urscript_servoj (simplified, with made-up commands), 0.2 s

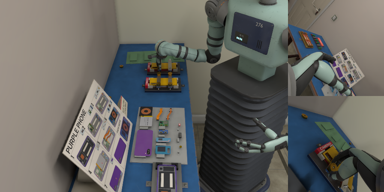R joints -13 7 33 118 25 -133 127, 160 -527 875, 0 0 -100, -50 -87 0, 23, tips 11 20 105, 20 56 105, 5 56 105. L joints 9 89 -38 112 30 30 131, 418 292 1108, 17 -98 6, -94 -15 29, 81, tips 13 10 103, 18 -89 104, 3 -89 105. Torso joints 357. Base. Camera 984 622 1688, -42 -69 -59, -83 55 -5
right: servoj([-0.2351, 0.1158, 0.5733, 2.0607, 0.4286, -2.3132, 2.2147])
right: rq_move(182)
right: set_thumb([0.011, 0.020, 0.105])
right: set_index([0.020, 0.056, 0.105])
right: set_middle([0.005, 0.056, 0.105])
left: servoj([0.1551, 1.5594, -0.6694, 1.9529, 0.5238, 0.5304, 2.2940])
left: rq_move(0)
left: set_thumb([0.013, 0.010, 0.103])
left: set_index([0.018, -0.089, 0.104])
left: set_middle([0.003, -0.089, 0.105])
set_torso([0.357])
set_base([0.000, 0.000, 0.0000])

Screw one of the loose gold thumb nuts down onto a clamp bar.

right: servoj([-0.2262, 0.1113, 0.5835, 2.0724, 0.4343, -2.3314, 2.2066])
right: rq_move(164)
right: set_thumb([0.011, 0.017, 0.105])
right: set_index([0.020, 0.060, 0.105])
right: set_middle([0.005, 0.060, 0.105])
set_base([0.000, 0.000, -0.0002])
